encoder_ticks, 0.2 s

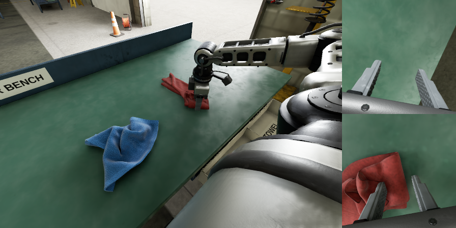R joints 68 87 -83 106 -98 76 -20, 361 -450 247, 3 -4 -100, -65 76 -5, 43. L joints 122 64 -107 116 -72 95 -38, 372 273 431, 0 0 -100, -100 -1 0, 59. Torso joints 363. Base. Head -43 46. Camera 99 -55 657, 51 -48 -72, -68 -73 0
2823,3034,1108,3253,932,2908,1821,43,3438,2780,830,3373,1223,3130,1611,59,363,0,0,2048,1558,2569

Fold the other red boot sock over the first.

2821,3033,1107,3252,932,2906,1819,43,3438,2780,830,3373,1223,3130,1611,59,363,0,0,2048,1559,2569
